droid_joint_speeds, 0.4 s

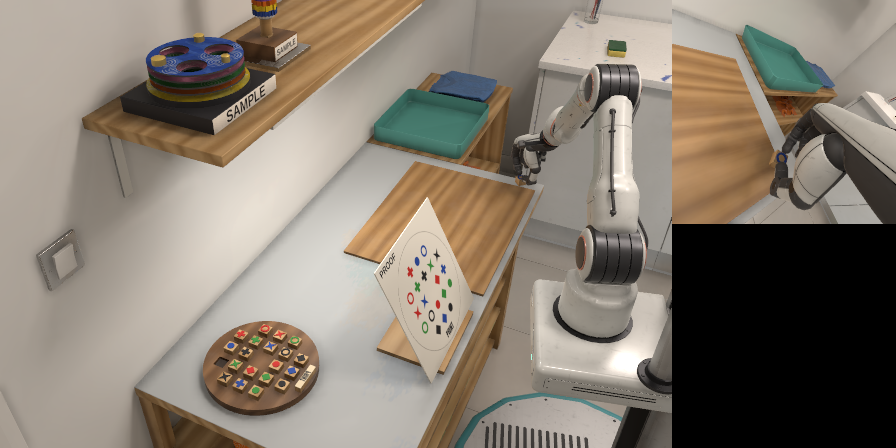R joints 83 37 98 46 17 -68, 202 -673 815, 0 -1 -100, 42 -91 1, 9, tips 24 43 155, 25 84 157, 9 62 98, -14 58 87, -30 57 78. Torso joints 485. Base. Camera 368 1173 1971, 18 -78 -60, -98 -22 -2

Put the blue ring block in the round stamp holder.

[-0.02, -0.05, 0.05, -0.04, -0.01, 0.06, 1.00, 0.000, 0.000, 0.000, 0.000, 0.000, 0.000, 0.000, 0.000, 0.000, 0.000, 0.000, 0.000, 0.000, 0.000, 0.000, 0.000, 0.000, 0.000, 0.000]
